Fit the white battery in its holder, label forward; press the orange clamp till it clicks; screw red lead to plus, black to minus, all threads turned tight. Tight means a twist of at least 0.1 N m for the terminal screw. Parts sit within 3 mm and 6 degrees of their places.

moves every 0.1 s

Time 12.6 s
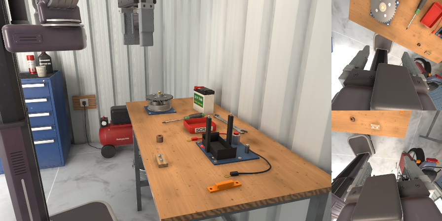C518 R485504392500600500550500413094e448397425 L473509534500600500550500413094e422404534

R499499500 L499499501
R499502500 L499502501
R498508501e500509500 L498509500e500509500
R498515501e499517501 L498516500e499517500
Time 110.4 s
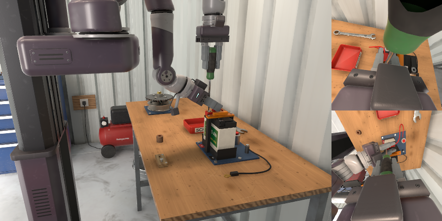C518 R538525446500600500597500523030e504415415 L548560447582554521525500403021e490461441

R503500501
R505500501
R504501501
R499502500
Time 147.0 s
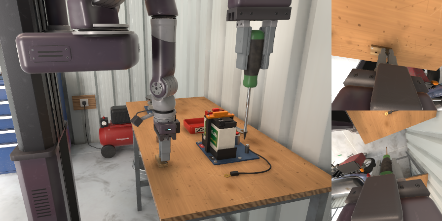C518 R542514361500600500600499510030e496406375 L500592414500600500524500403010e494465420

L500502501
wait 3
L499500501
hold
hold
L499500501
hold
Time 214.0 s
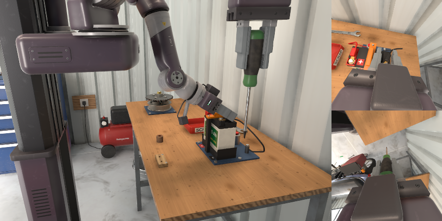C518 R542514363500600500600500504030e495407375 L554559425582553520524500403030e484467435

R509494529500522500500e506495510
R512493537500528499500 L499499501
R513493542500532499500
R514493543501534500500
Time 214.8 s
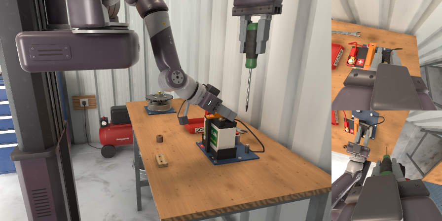C518 R553509396501600498565498424030e500407387 L554559425582553520524500403027e483467436

R501495550501525499500
R493497549501518500500
R487498546501510500500
R482499542
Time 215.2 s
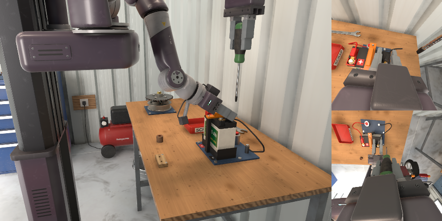C518 R551508416501600499546499411030e501407395 L554559425582553520524500403027e483467436

R483500533
R487500524
R492500514
hold
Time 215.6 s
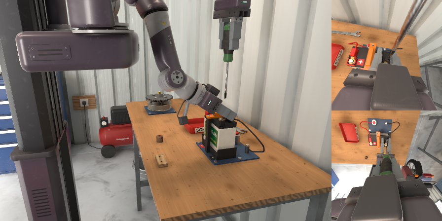C518 R546509424500600499547499412030e499407399 L554559425582553520524500403027e483467436

hold
hold
hold
hold
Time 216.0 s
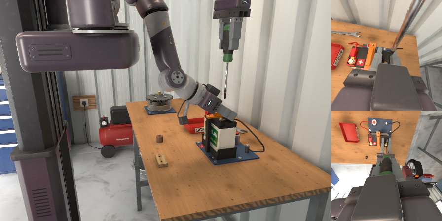C518 R546509424500600500547500412030e499407399 L554559425582553520524500403027e483467436

hold
hold
hold
R496507501
R493516501
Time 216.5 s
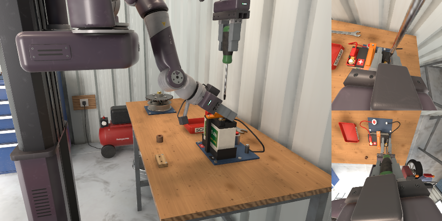C518 R545511424500600499547499412030e499408400 L554559425582553520524500403027e483467436

R493524501
R496526501
R499524501
R499519501
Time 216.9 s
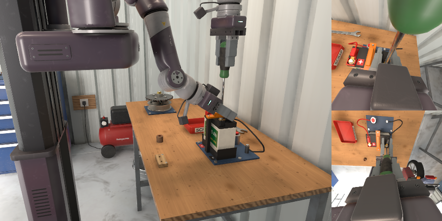C518 R545521425500600499547499412030e503412402 L554559425582553520524500403027e483467436

R499510501
hold
R498499500
hold
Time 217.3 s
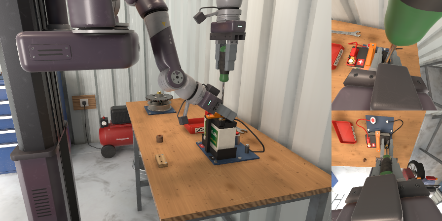C518 R544523424500600500547499412030e504413403 L553559425582553520524500403027e483467436

hold
hold
L499499501500500500494
R499499500501500500500
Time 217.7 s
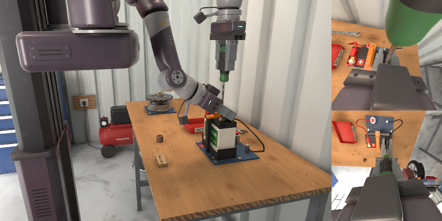C518 R545523424500600500547500412030e504414403 L554559425582553520524500403021e483467436

R499500500
R499502501
R498503501
R498503501
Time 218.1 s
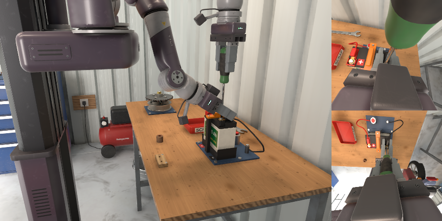C518 R545525424500600500547500412030e505414403 L554559425582553520524500403021e483467436

R498502500
hold
L499500500
hold
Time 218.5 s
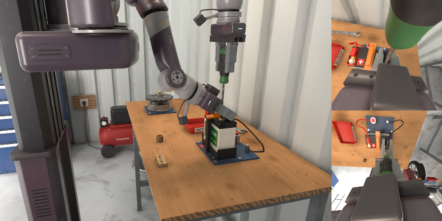C518 R545525424500600501547500412030e505414403 L553559425582553520524500403021e483467436

hold
R499500501
hold
R500500499
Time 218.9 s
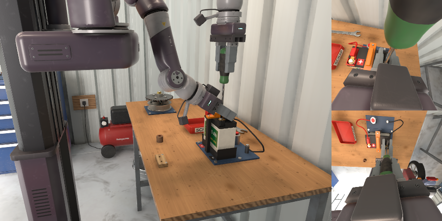C518 R545525424500600500547500412030e505414403 L554559425582553520524500403021e483467436

R501500496
R501500495
R501500495
R500501499498501499500
